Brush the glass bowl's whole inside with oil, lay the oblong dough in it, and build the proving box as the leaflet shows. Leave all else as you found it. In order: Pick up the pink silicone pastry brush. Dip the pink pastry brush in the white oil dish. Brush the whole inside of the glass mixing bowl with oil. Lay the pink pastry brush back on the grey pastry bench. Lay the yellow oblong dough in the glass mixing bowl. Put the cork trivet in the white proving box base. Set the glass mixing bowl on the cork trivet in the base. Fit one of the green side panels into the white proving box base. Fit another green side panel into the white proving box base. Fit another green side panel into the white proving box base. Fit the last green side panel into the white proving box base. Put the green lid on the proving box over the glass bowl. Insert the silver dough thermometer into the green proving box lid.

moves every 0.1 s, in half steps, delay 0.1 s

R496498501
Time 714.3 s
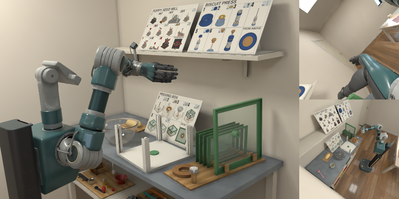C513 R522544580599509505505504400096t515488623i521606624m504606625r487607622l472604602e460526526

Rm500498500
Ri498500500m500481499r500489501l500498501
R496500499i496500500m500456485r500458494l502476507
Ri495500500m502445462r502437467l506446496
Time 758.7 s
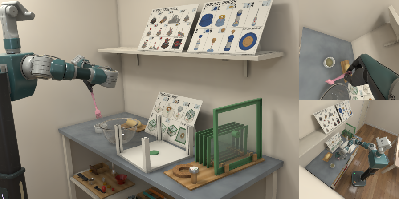C513 R400595745525597495510503599000t516538624i516553625m507545563r490543556l478541551e439562661

R495512519534516509500
R493510519534516509500
R493512519536516511500
R493514519536516511500
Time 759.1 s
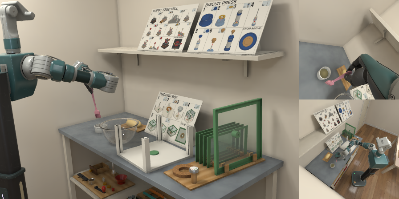C513 R400597750519597516523480595000t516538624i516554625m507545563r490543556l478541551e439569657

R492518517534514509500e493534481
R494538513525510506500e489534483
R495560509517508504500e487536484
R497558505
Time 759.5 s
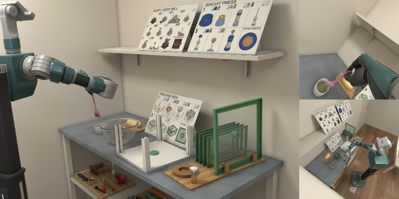C513 R399602755516592536533461586000t516538624i516554625m507545563r490543556l478541551e437576653

R496540501
R496520499502500500500
hold
hold
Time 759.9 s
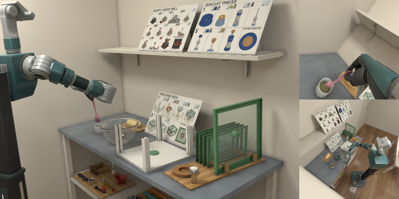C513 R399611755516591539535458583000t516538624i516554625m507545563r490543556l478541551e435581651

Rt501512495
R498498500
R501500510
R505502521
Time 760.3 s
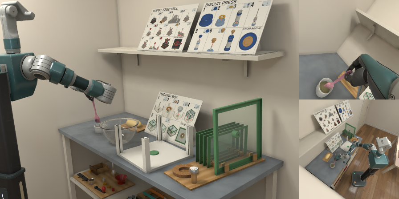C513 R399611755516591539535457583000t515538624i516554625m507545563r490543556l478541551e435581651

R508510529
R508520529
R503532520
R499540506
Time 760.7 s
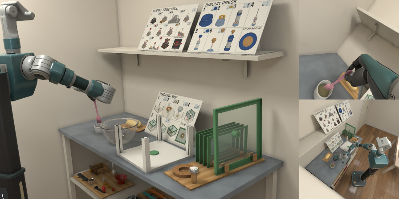C513 R401613761516591539535458583000t515538624i516554625m507545563r490543556l478541551e434582654

R496544499
R495542497e493512495
R498536498
R498528498
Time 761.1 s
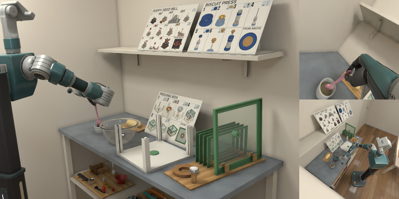C513 R401622762516591539535458583000t515538624i516554625m507545563r490543556l478541551e432585653

R498518498
hold
hold
hold
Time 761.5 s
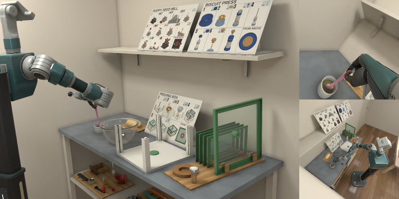C513 R401627762516591539535458583000t515538624i516554625m507545563r490543556l478541551e431587653

hold
R496482499
R496464499
R498444498
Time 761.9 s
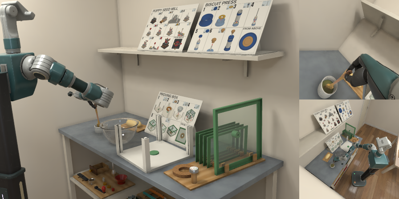C513 R401626762516591539535458583000t515538624i516554625m507545563r490543556l478541551e431586653

R498436498
R498424498e518466511
R495418497498502500500e517462518
R497406494494510499500e509460531
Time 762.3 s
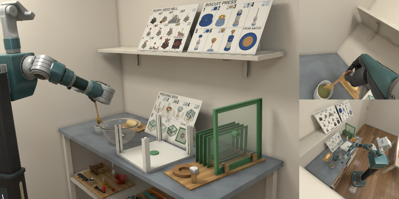C513 R401613762516590540535457583000t515538624i516554625m507545563r490543556l478541551e433582654

R496400488488522500500e497462545
R500400484484530500500t501512496i502490496e488460556
R507410479478530503500e486458555
R532424469473524508500e502458528
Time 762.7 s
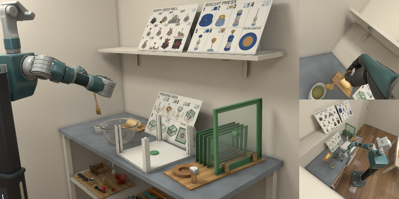C513 R402593760520593531546463581000t515538624i516554625m507545563r490543556l478541551e434574663

R559438459468518515500e520452501
R582456453468508519500
R596472451469498523500
R602492454473488520500
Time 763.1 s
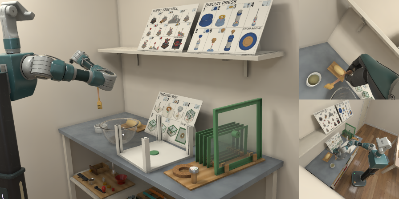C513 R412581751514599509559485579000t515538624i517554625m507545563r490543556l478541551e437565664

R605506460478478517500
R604522464484470513500
R602534466489468510500
R591550472493470507500
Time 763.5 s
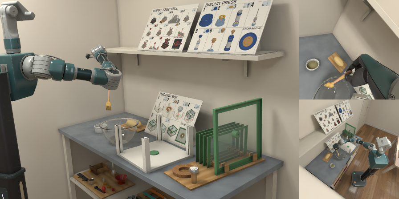C513 R434582742500600493548506588000t515538624i517554625m507545563r490543556l478541551e445561650

R573566477495474507500
R542582486497484505500
R517590491
R499590496500498500500e495524482
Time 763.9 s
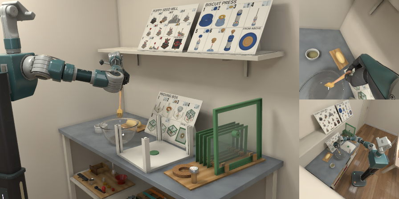C513 R450595737497599488531512594000t515538624i517554625m507545563r490543556l478541551e447564640

R495582497
R495562497
R498544498
R498520498
